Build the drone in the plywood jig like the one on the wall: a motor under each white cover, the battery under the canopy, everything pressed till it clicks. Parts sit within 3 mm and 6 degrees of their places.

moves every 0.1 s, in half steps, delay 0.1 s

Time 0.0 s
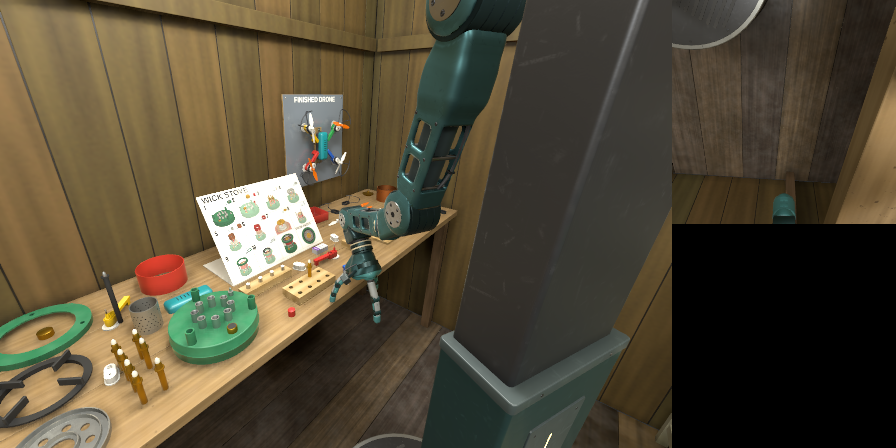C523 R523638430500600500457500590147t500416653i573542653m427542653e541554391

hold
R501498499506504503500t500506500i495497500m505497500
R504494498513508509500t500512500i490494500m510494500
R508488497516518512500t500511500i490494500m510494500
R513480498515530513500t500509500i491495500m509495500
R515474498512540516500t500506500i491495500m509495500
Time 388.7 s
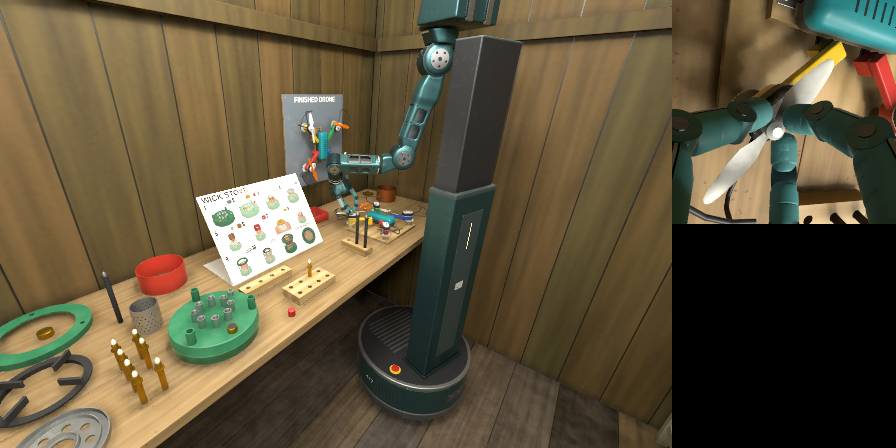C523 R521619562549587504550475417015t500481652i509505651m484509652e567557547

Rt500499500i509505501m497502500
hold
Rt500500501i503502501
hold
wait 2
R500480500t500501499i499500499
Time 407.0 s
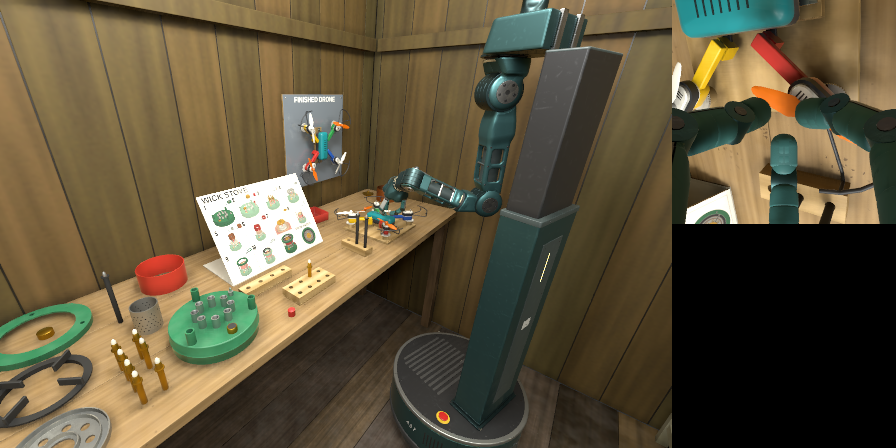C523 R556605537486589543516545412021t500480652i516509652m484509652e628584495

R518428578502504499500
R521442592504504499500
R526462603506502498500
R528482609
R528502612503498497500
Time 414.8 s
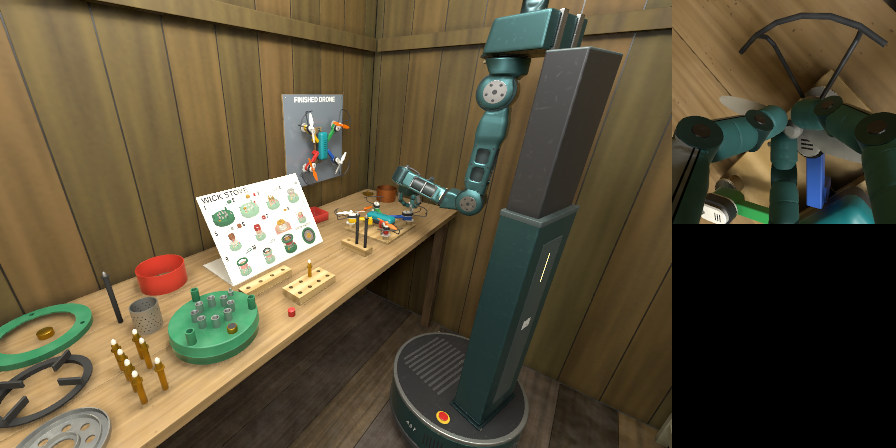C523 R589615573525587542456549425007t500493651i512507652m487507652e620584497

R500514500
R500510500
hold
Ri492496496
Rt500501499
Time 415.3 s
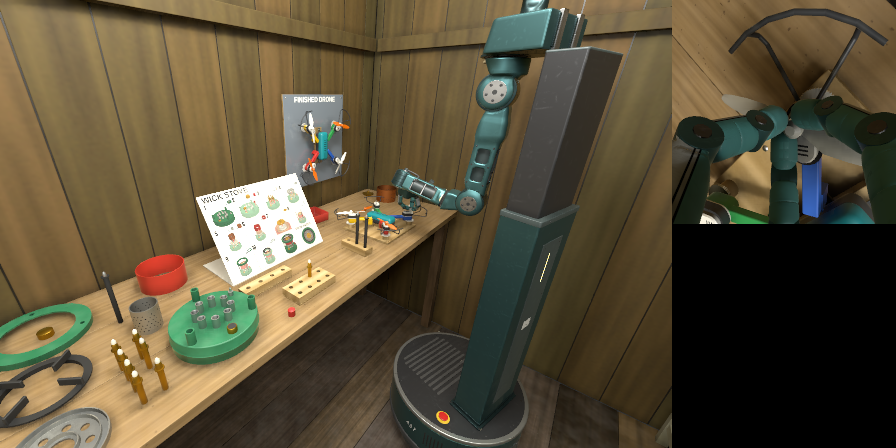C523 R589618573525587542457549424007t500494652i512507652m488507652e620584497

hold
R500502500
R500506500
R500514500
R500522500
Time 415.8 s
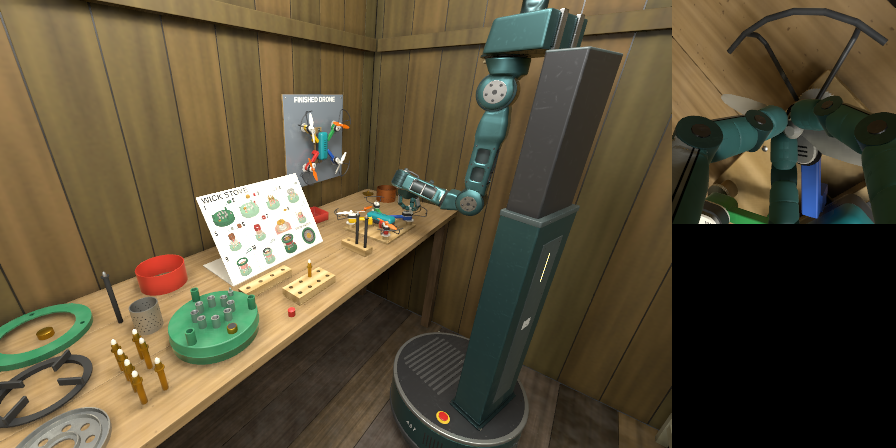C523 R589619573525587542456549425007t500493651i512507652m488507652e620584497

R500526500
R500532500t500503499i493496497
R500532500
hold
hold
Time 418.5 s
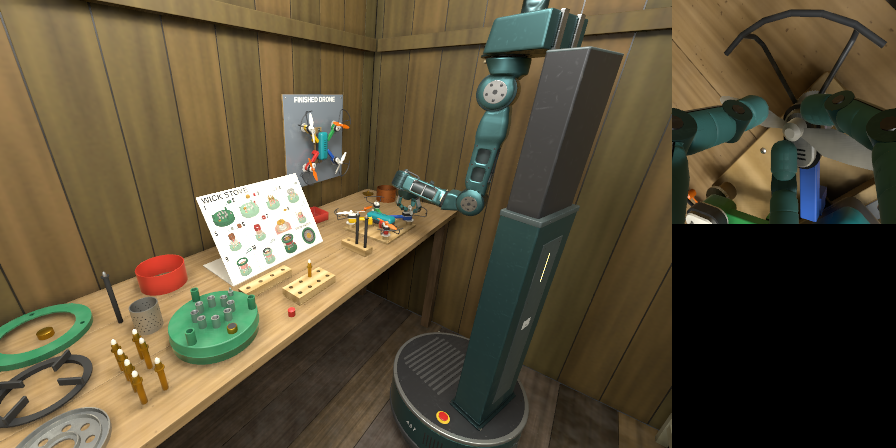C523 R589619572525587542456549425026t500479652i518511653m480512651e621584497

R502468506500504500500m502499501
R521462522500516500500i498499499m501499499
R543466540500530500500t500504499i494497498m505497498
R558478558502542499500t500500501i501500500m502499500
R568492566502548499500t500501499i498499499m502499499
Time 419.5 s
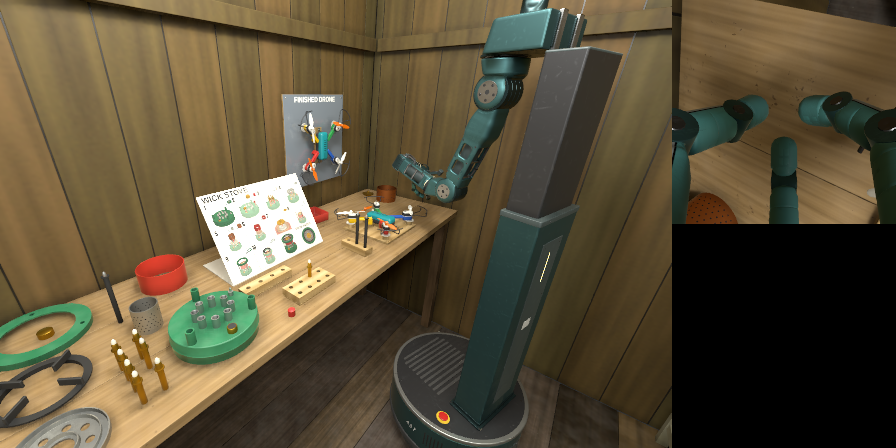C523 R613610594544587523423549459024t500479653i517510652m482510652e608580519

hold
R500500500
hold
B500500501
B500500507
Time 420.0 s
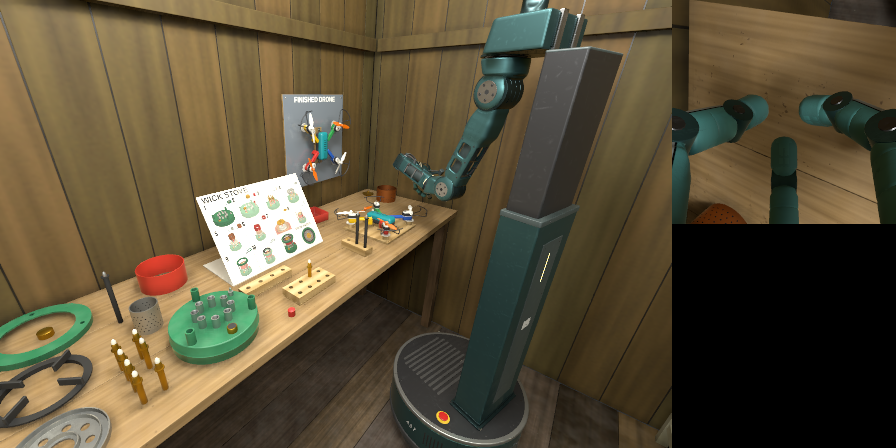C523 R613610595544587523423550461024t500479653i518510652m482510652e608580519

B500500515
B500500516
B502500510
B509500511
B520500523
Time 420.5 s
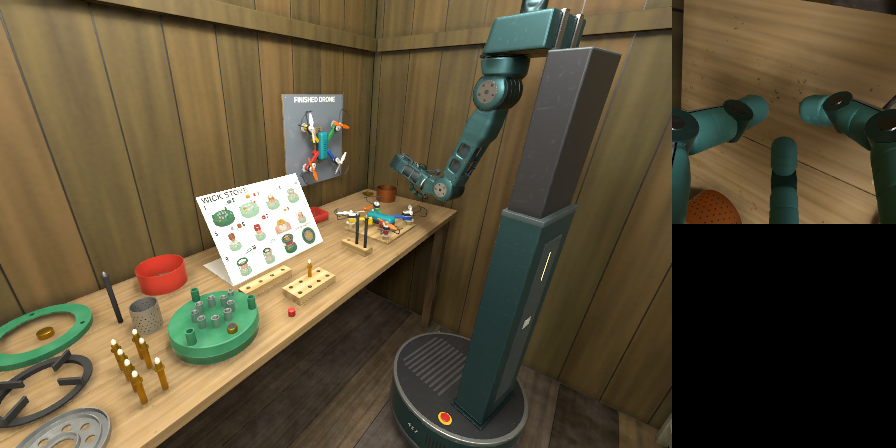C523 R608610594543587525425550457024t500479653i518510652m482510652e606580519

R496502505 B533501538
R492504506 B545502551
B553503561
R492502502499500498500 B559504567
B561504569
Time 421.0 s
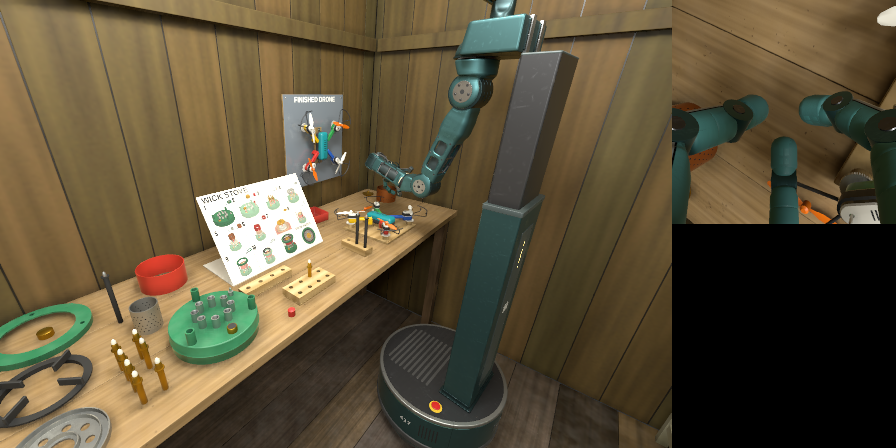C523 R568610606537587533435550442024t500479653i518510652m482510652e581580531

B562504568
B558504566
B553503560
B544502550
B534502538
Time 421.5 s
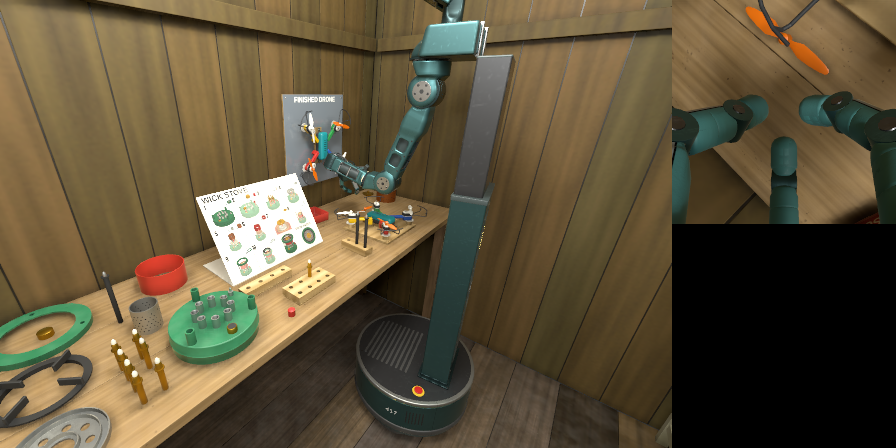C523 R518610609529587540451550429024t500479653i518510652m482510652e549579540

B522501526
R508496499 B510501510
hold
hold
R504500499
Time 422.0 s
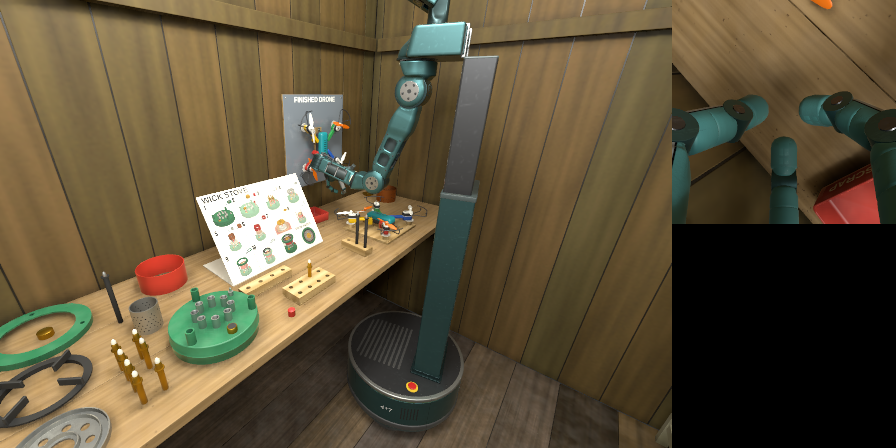C523 R510610608527587542454550427024t500479653i518510652m482510652e543579540

hold
hold
hold
hold
hold
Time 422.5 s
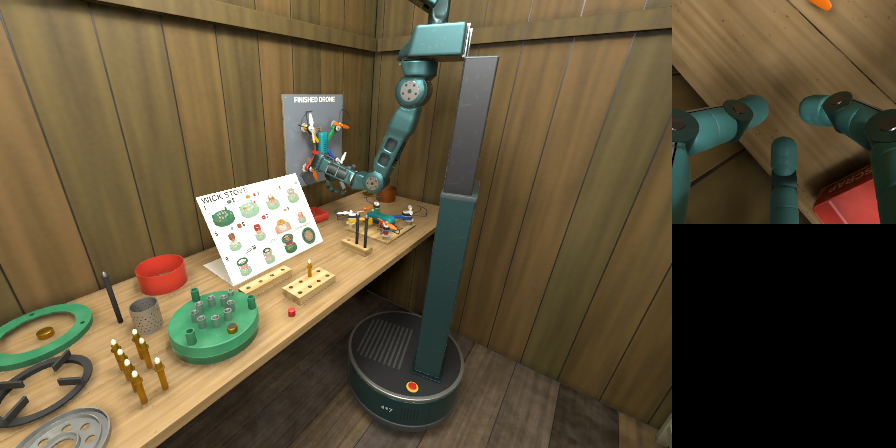C523 R509610608527587542454550426024t500479653i518510652m482510652e543580540

R517508507500508500500 B500500500
R533520515500518500500
R548528521500528500500
R559534527500534500500
R570540534500540500500
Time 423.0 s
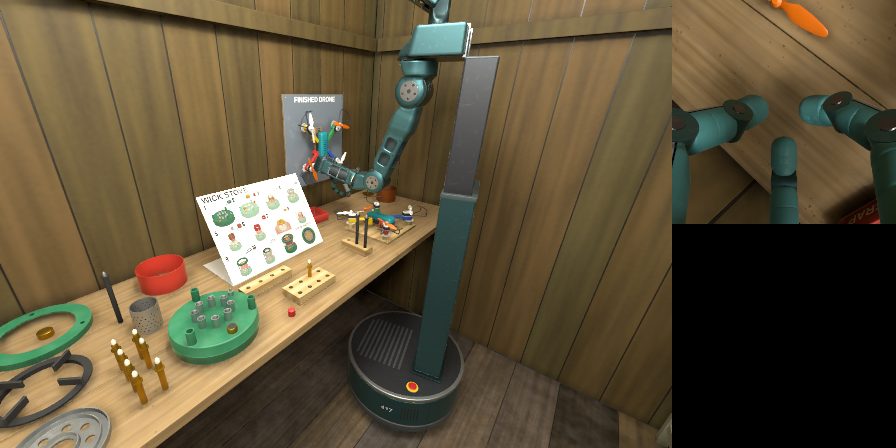C523 R519616612534587536441550437024t500479653i518510652m482510652e544579544

R576544535500544500500
R572542531500540500500
R561538529502534500500
R546536521502526500500
R528532512500516500500
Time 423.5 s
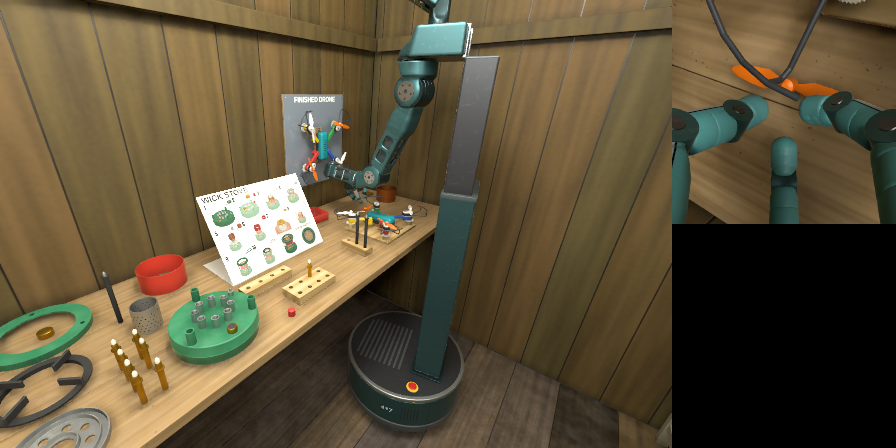C523 R538627620544587523422550461024t500479653i518510652m482510652e544577553

R513520504500508500500
R502506502
hold
hold
R513514508
R525528514
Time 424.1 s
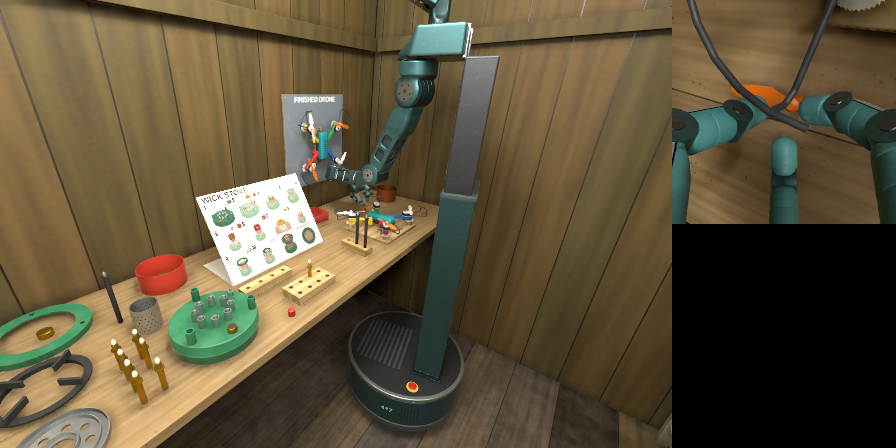C523 R539630621545587521421550464024t500479653i518510652m482510652e543576555

R520536511
R507534505
R502520500
hold
hold
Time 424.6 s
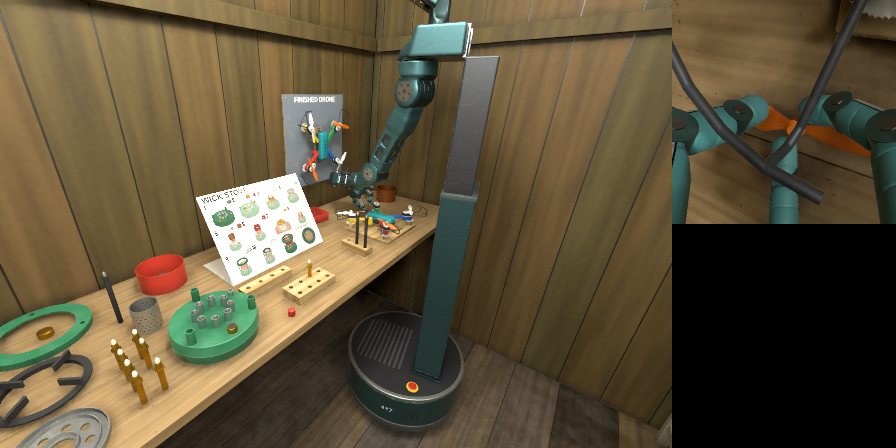C523 R543638623545587521421550464024t500479653i517510652m482510652e544575556

R500500500t500504500i498499500m502499500
Rt500506500i496497500m504498500
Rt500506500m504498500
Rt500506500i495497500m504497500
Rt500506500i495497500m504497500
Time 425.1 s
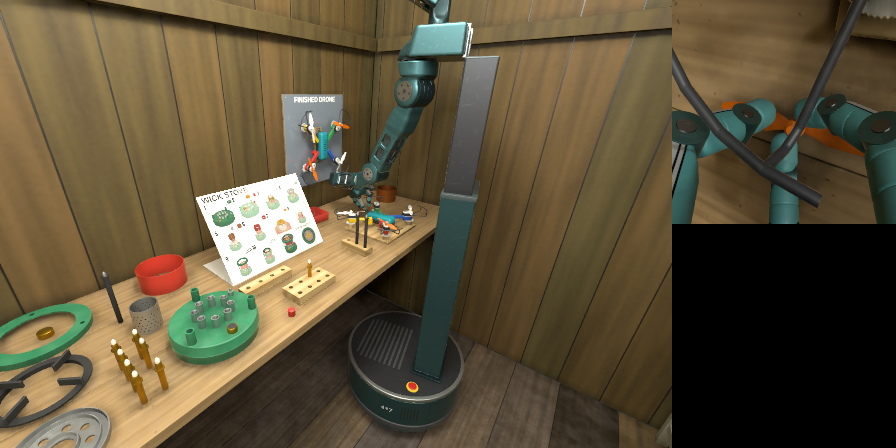C523 R543638623545587521421550464014t500486653i514508653m486508653e544575556

Rt500506500i499500500m501500500
Rt500506499
Rt500502499i497498498m503498498
Rt500503498i492495497m507496497
Rt500504498i490494496m509495496
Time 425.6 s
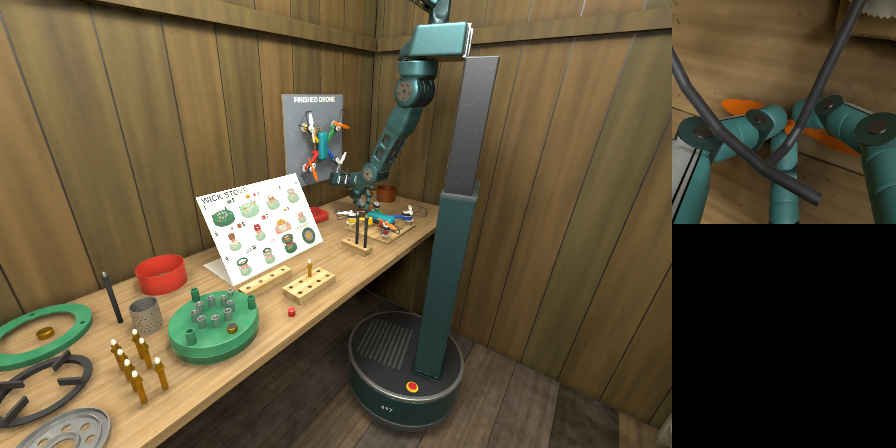C523 R543638623545587521421550464008t500493652i513507653m487508653e544575556

Rm509495496
Rt500503498
hold
hold
R494488499500496500500t500502499i491495495
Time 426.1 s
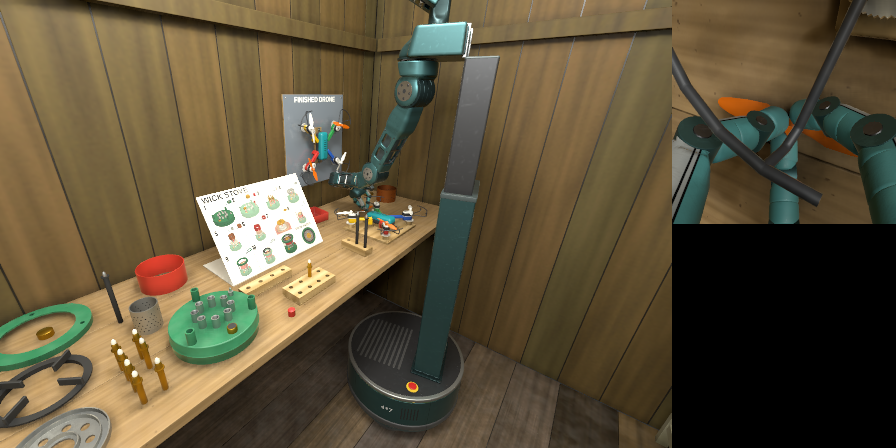C523 R543638623545587521421550464006t500494651i512507653m487507653e544575556

R486476498500492502500
R477472495501486506500
R470472492501480508500
R465464485504474510500
R464458475504470510500
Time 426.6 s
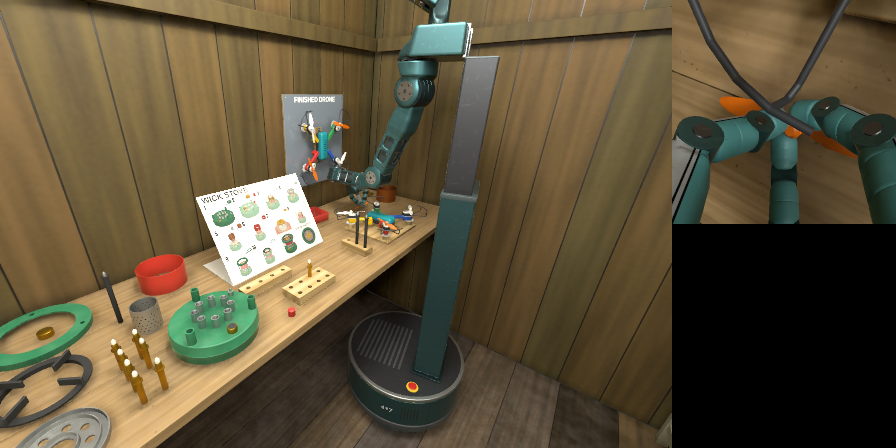C523 R536630621536589529425546452006t500494651i512507653m487508653e547579549

R470452464503468508500
R481448456505468505500
R496446450506472501500i491496495
R512448449506476497500
R536462460503484493500t500501499
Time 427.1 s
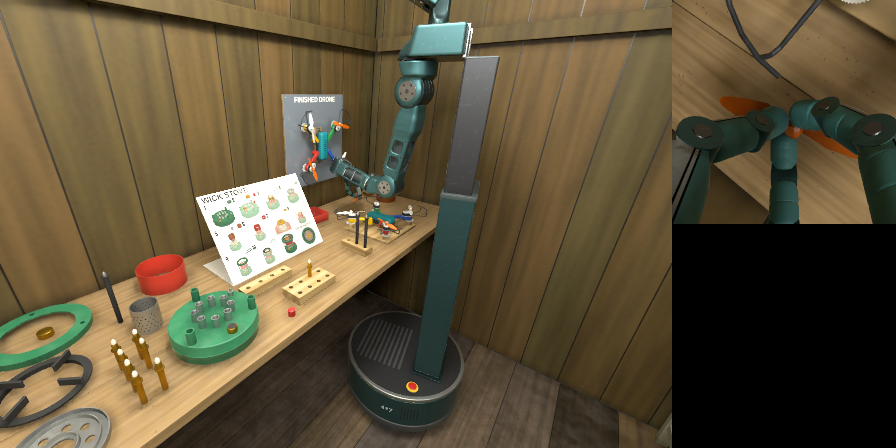C523 R532616609524588541440546435006t500494651i512507653m487508653e559584534

R557476473501494492500
R570488481499502492500
R574498484496506490500i491496496
R567502488496508490500i491496496
R551502490495506493500i491496496
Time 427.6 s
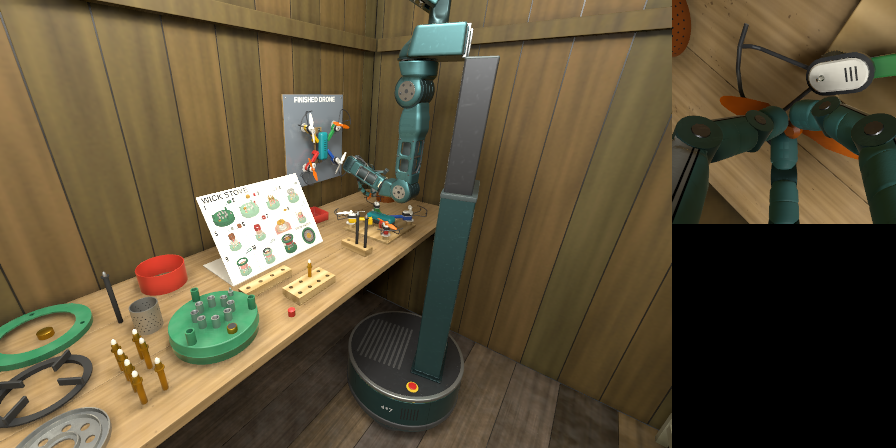C523 R550612604531587539443550435006t500494651i512507653m487508653e570584526

R527502494497504494500i491496496
R508502499i491496495m509495495
Ri491496495
Ri491496495
R500500500i491496496
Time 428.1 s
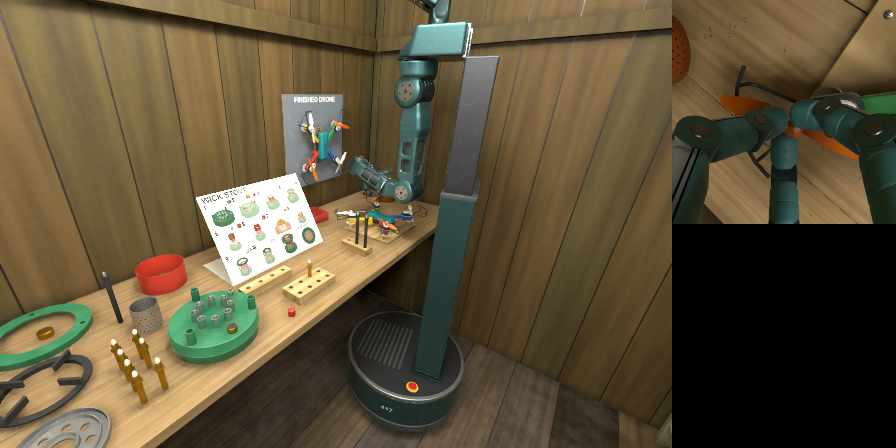C523 R554613603533586538443550435006t500494651i512507653m487507653e571584524

R499506496497500507500t500501500i491496496
R499510492496500511500i491496496
R501512494
R502514498498500502500i490496495
R500514500i490496495
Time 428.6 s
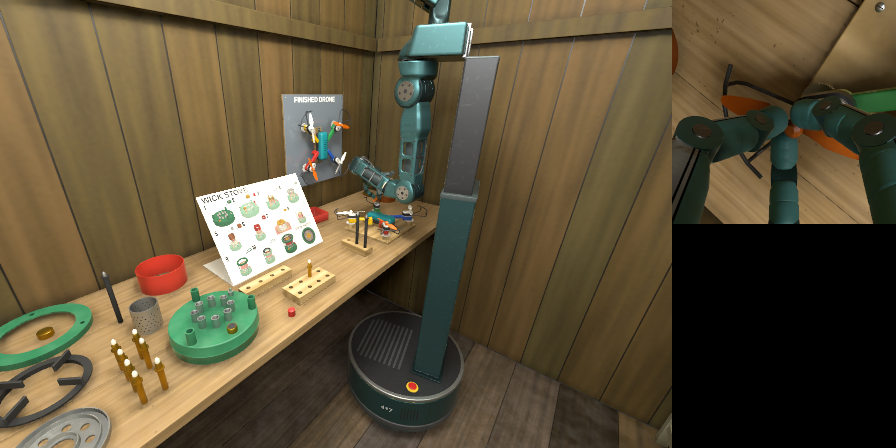C523 R554616602529589536441546434006t500494651i512507653m487507653e572584523

R500514500i490496495
R500510500i491496495
Ri491496495
Ri491496495
Ri491496496
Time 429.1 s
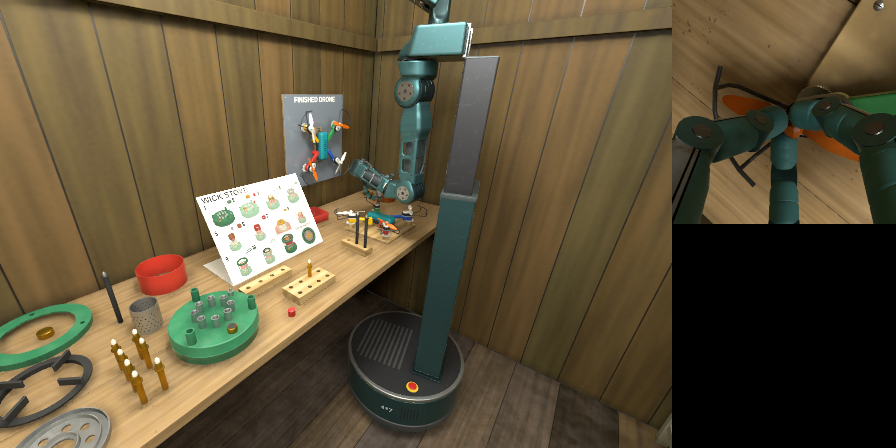C523 R554618602529589536441546434006t500494651i512507652m487507653e573584523

Ri491496496
R500502500i491496496
R500506500i491496495
R500516500i491496495
R500522500i491496495
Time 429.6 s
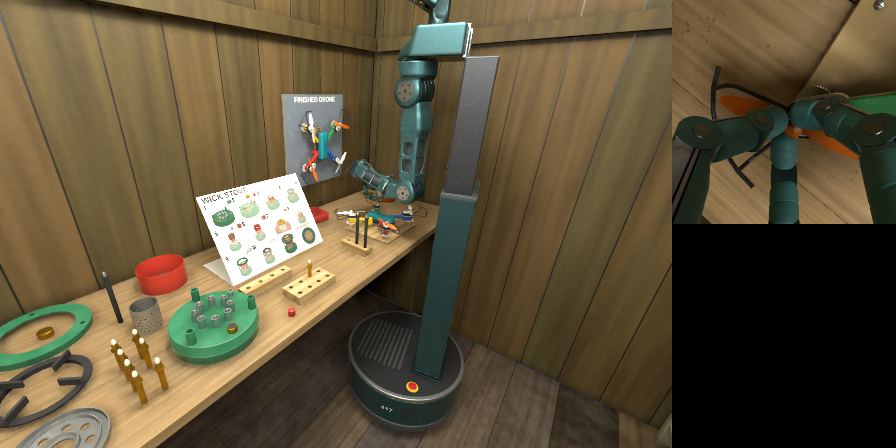C523 R554619602529589536441546434006t500494651i512507652m488507652e573584523

R500526500i491496496
R500530500t500503499i492496497
R500530500t500504498m508496498
hold
hold
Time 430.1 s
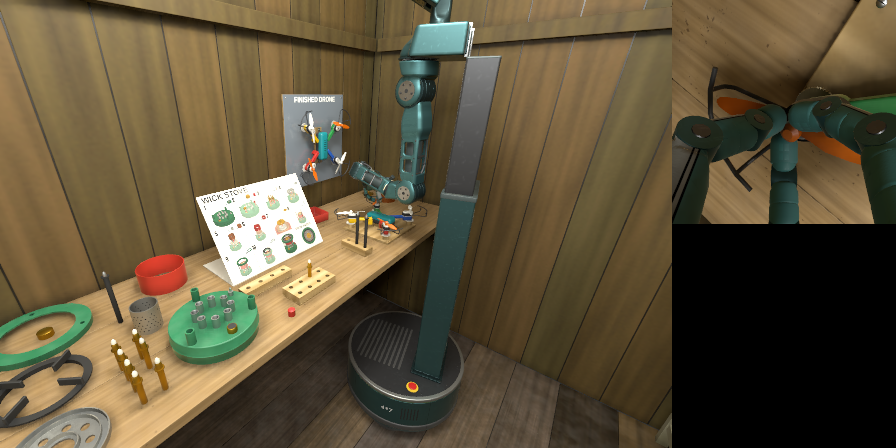C523 R554620602529588537440547435006t500493652i511506651m488507651e573584523

R500532500
R500534500
hold
hold
R500518500
R500502500t500503498i494497498m506497498
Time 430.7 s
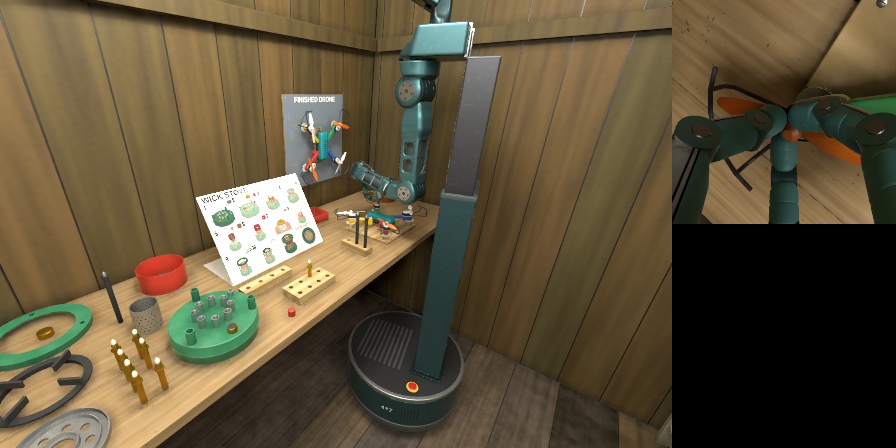C523 R554620602528588537440547435006t500493652i511506651m488507651e573584523

R500500500t500501499i498499499m502499499
Rt500499500i500500499m500500499
Rt500498500i500500499m499500499
Rt500498500i501500499m499501499
Rt500497500i502501500m498501500
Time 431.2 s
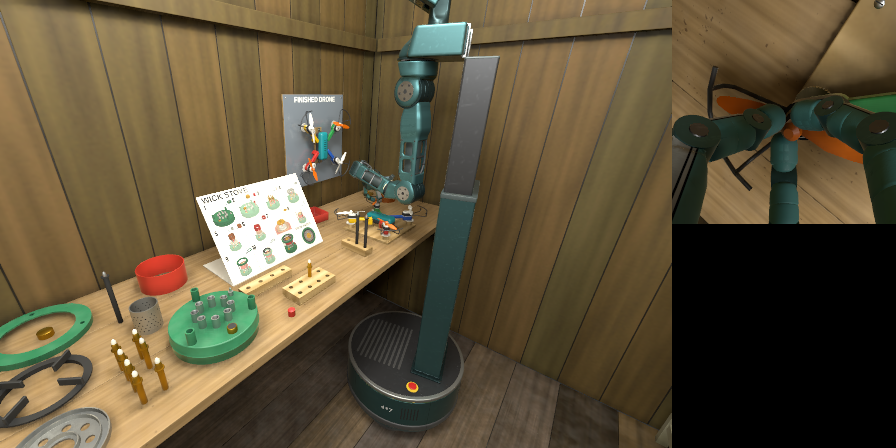C523 R554619602529589536441546434009t500491652i512507651m486508652e573584523

R500502500t500493500i505503500m495503500
Rt500489501i509505501m493504501
Ri510506502m495503501
Ri511506503m499501501
Ri510506503m502499500
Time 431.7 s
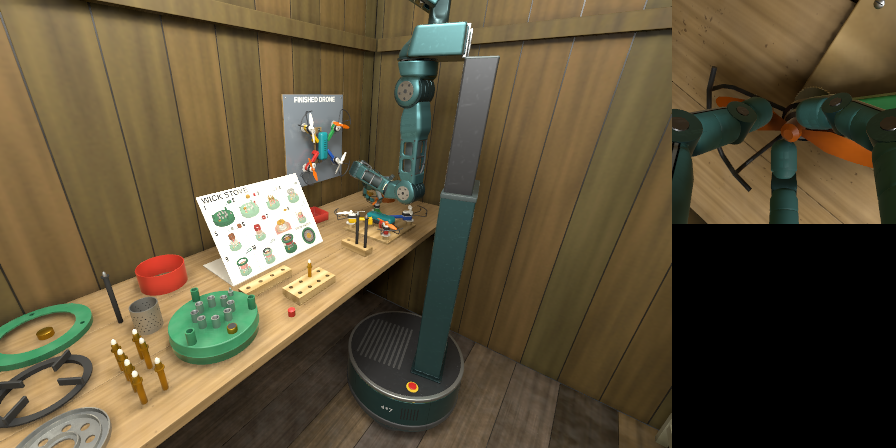C523 R554619602529589536441546434025t500480653i517510650m480512652e573584523

Ri510506503m502499500
Ri510506504
Ri510506504
Ri511506504
R502502498t500496500i514508504m497502500
R502486498t500490500i521512503m492505500
R502468498498498500500t500485500i527516502m488507500
R500454502493490505500t500483500i519511499m485509500
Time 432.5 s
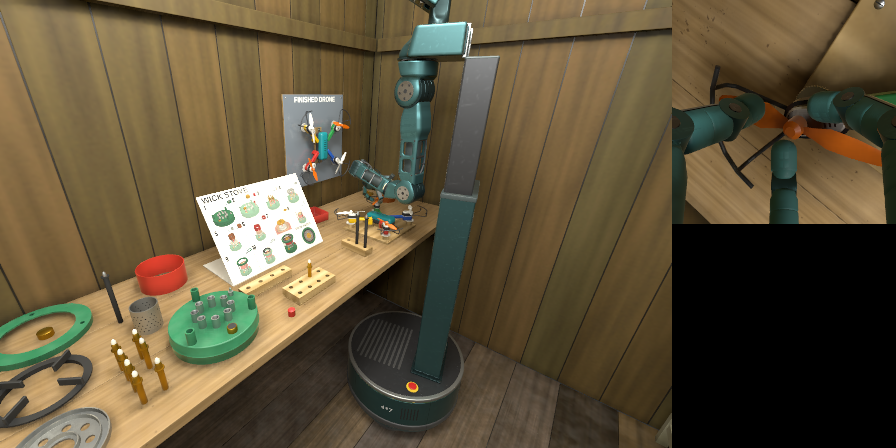C523 R554617602529589535441545434045t500472653i533519654m477513652e572584523

R502446502485482510500t500483500i509505499m484509500
R502444502478472516500t500483500i506504499m484509500
R502444502474466516500t500483500i508505500m484509500
R503444504472466514500t500482500i512507500m484509500
R503446504472466513500t500482500i514508500m484509500
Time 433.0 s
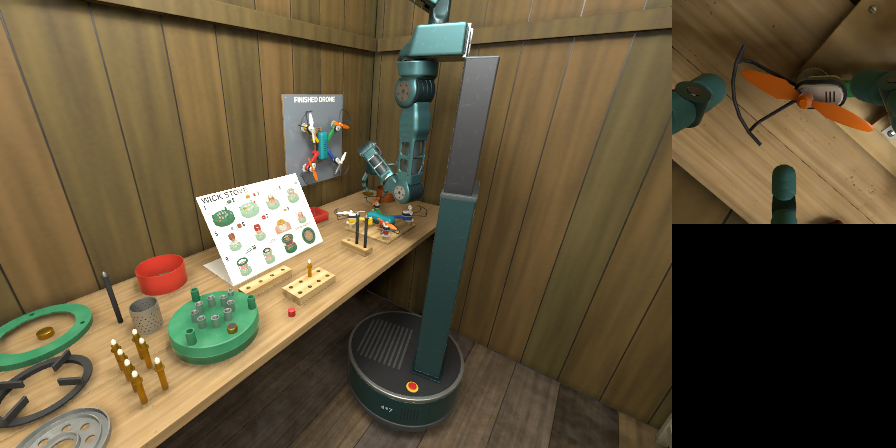C523 R554602602511597523454525415095t500445653i551529653m453527653e569584527

R503454504473468508500t500482500i515509500m484509500
R501460504477472506500t500483500i516509500m484509500
R500468502481476505500t500487500m486508500
R502476500486482502500t500491499
R502486500492490501500
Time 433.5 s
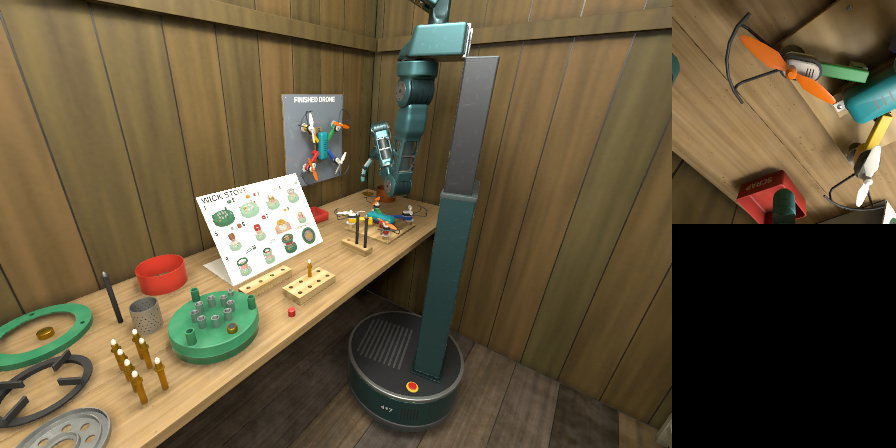C523 R554591602500600502478502403147t500418653i573542653m429541653e563583542

hold
hold
hold
hold
R499502508500512500500
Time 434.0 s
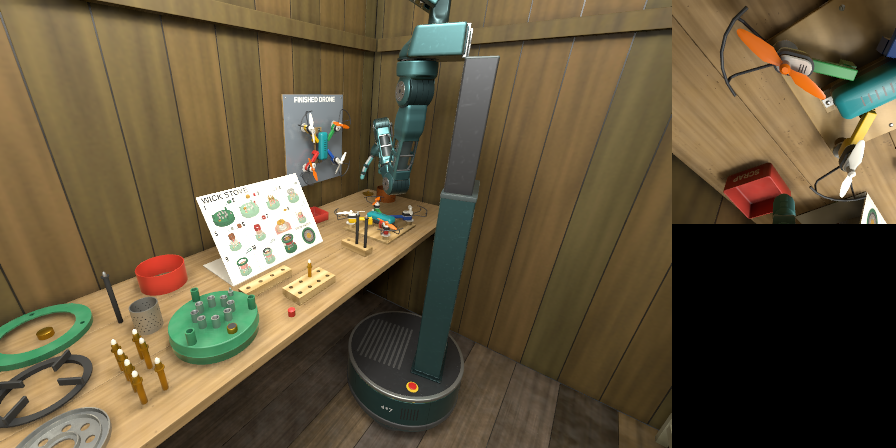C523 R554590602500600500480500402147t500415652i573542653m427542653e563583544

R500502516500526500500
R502502524502534502500
R502504528505542503500
R505504532513548504500
R505504534519552507500
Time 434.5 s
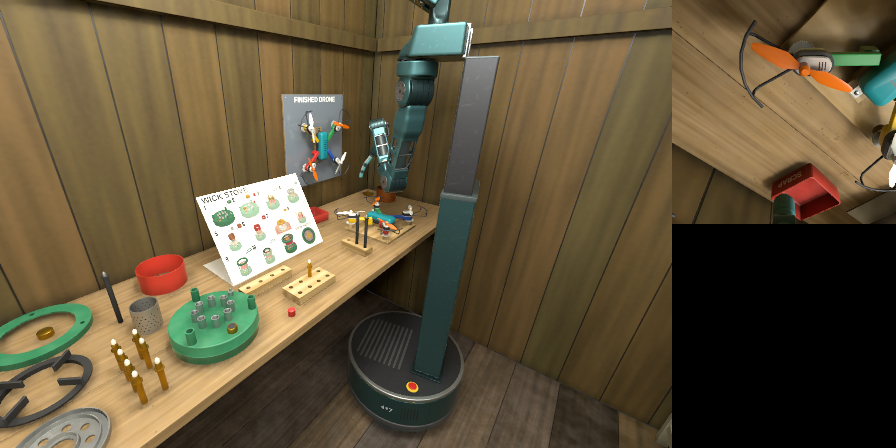C523 R555591609498600505448503415147t500415652i573542653m427542653e561582548

R507504533524554510500
R507504531526554512500
R507504531528554514500
R507506531529552516500
R509506531529552518500
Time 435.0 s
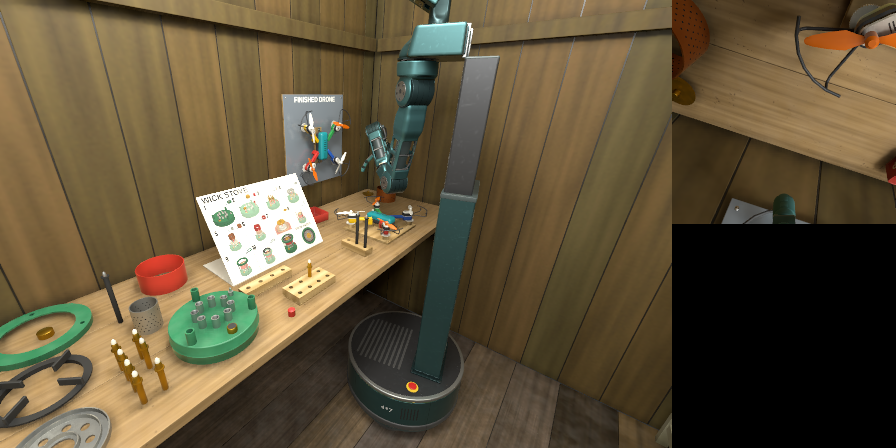C523 R556592618495595531412511453147t500415652i573542653m427542653e562582545

R509506529527552520500
R508504527528550522500
R510504527528550524500
R510506525529548528500
R510506525527548530500
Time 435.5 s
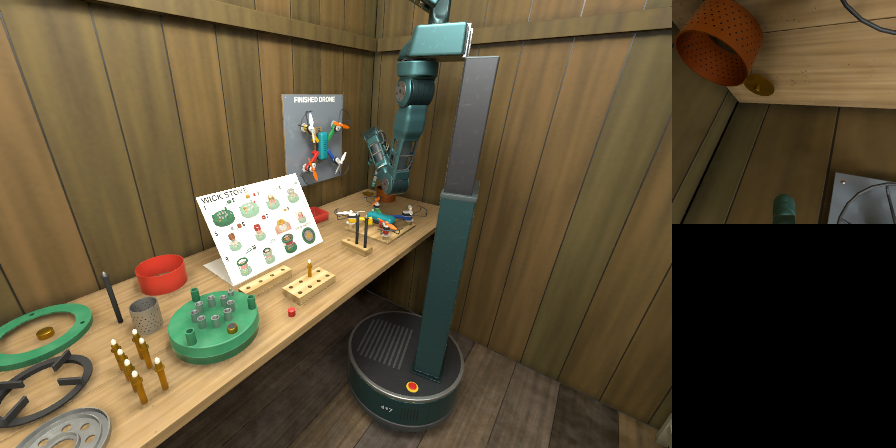C523 R559593627497582558400495501147t500415652i573542653m427542653e563583543

R512506522527546530500
R514504522527546532500
R513506520526544534500
R513506518524544537500
R513506516524542539500
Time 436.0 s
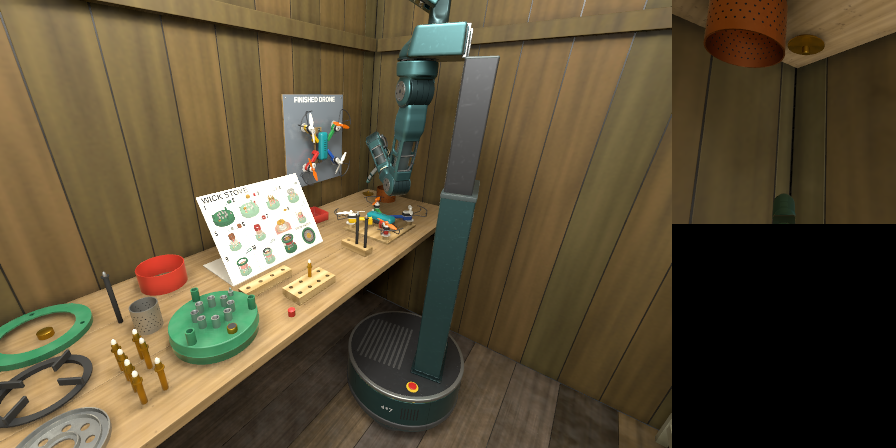C523 R563594633503565576416460537147t500415652i573542653m427542653e564583541

R514506514523540541500
R516504512521540543500
R516504510517540544500
R515504508513540545500
R515504506511538547500
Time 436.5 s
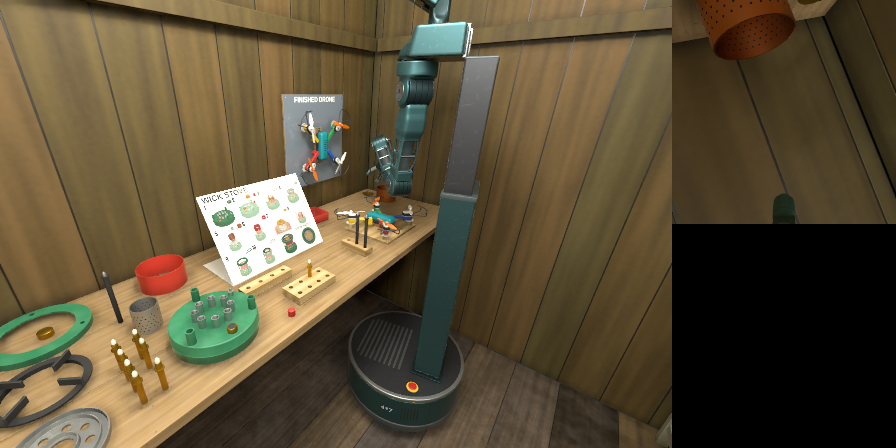C523 R567596636510553584457426552147t500415652i573542653m427542653e566583540

R517504503509538547500
R518504501507538547500
R518504497505536548500
R517504493504536550500
R517504491502536550500
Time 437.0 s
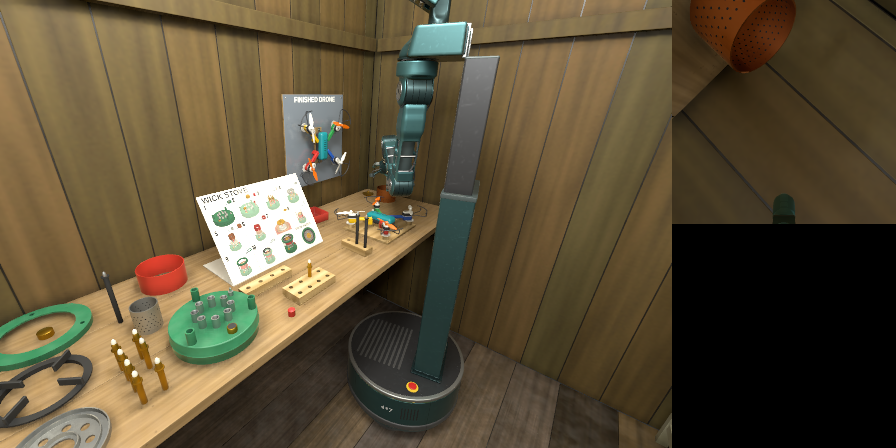C523 R572597636516554583515416552147t500415652i573542653m427542653e568583540

R517504489500536551500
R516504485499536549500
R515504481497536549500
R515504477496536549500
R515502477494536550500
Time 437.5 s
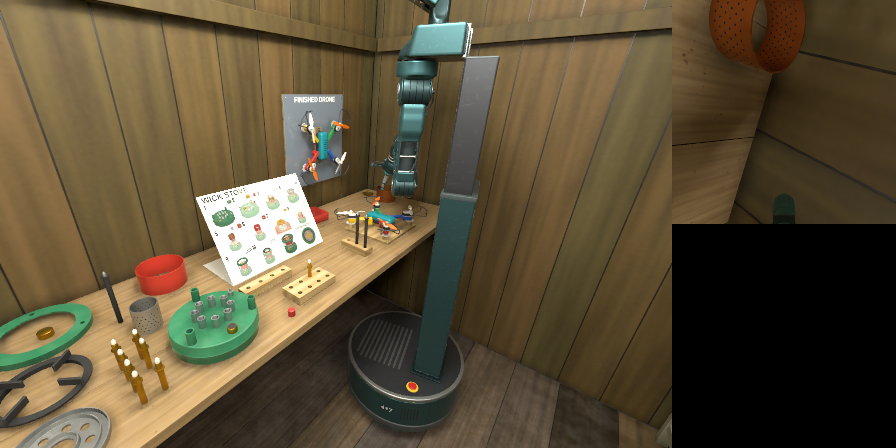C523 R576598631517563576567436538147t500415652i573542653m427542653e570584538

R514502475491536548500
R514502474487536547500
R512504474483536545500
R512504472480538544500
R512504470478540542500
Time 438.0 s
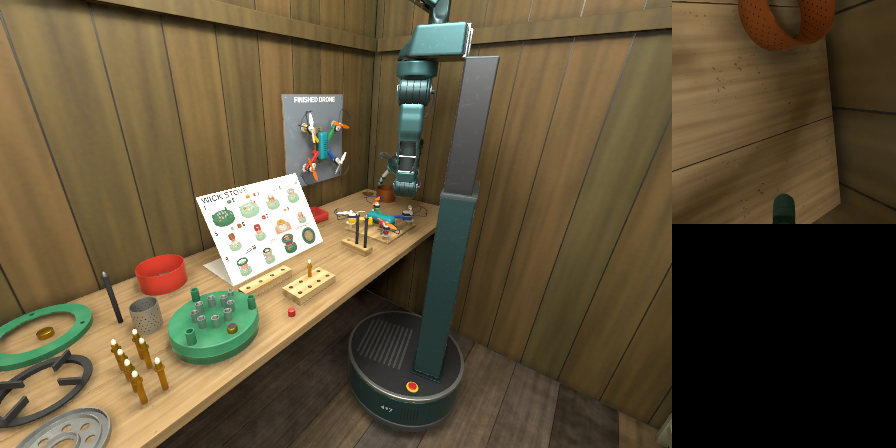C523 R580599624510578561596477514147t500415652i573542653m427542653e572584537

R509502468478540540500
R509502468478542540500
R509504466476544538500
R509504464475544536500
R509504464475544534500
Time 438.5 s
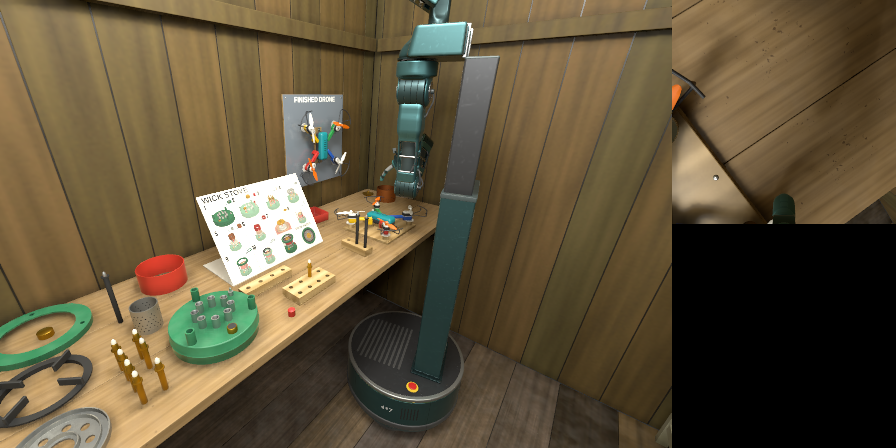C523 R582601614498592540596513474147t500415652i573542653m427542653e573584536

R507504465474546530500
R504504463474548528500
R504504461474550528500
R504504459476550526500
R504504461475550522500
